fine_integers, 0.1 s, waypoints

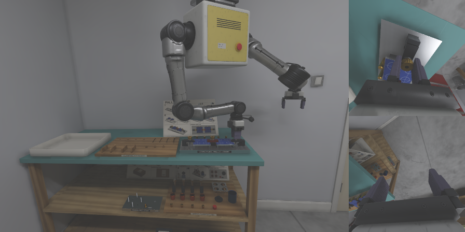R -119 -560 1037, 1 0 -100, -76 -65 -1, 94. L -52 -112 899, 0 0 -100, -90 44 0, 27. Base. Camera -714 638 1228, 87 -45 -20, -47 -88 -4
-11920,-55998,103728,-28474,13153,-64,9400,-5173,-11198,89943,-16689,26614,4,2654,0,0,0

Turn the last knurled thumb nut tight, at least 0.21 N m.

-11898,-55972,103675,-28446,13173,-43,9400,-5175,-11272,89969,-7409,30528,5,3654,16,15,-6
